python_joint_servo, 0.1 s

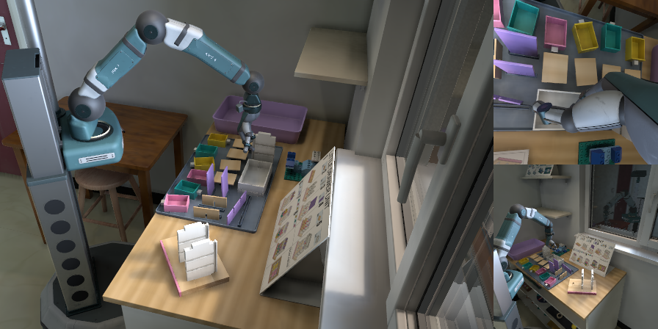R joints 17 36 89 54 -125, 580 -200 173, 20 -58 -79, -24 75 -61, 1, tips 67 28 114, 21 47 121, 6 41 64. Torso joints 606. Base. Camera 49 -1319 948, 34 75 -56, 92 -38 5
arm.servo_j([0.302, 0.635, 1.548, 0.937, -2.190])
arm.gripper.move(0.001)
arm.move_thumb(0.067, 0.028, 0.114)
arm.move_index(0.021, 0.047, 0.121)
arm.move_middle(0.006, 0.041, 0.064)
torso.move(0.606)
base.move(0.000, 0.000, 0.000)

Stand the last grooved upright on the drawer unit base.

arm.servo_j([0.198, 0.705, 1.427, 0.987, -2.261])
arm.move_thumb(0.066, 0.028, 0.114)
arm.move_index(0.020, 0.048, 0.121)
arm.move_middle(0.006, 0.041, 0.065)
base.move(0.000, 0.000, -0.001)
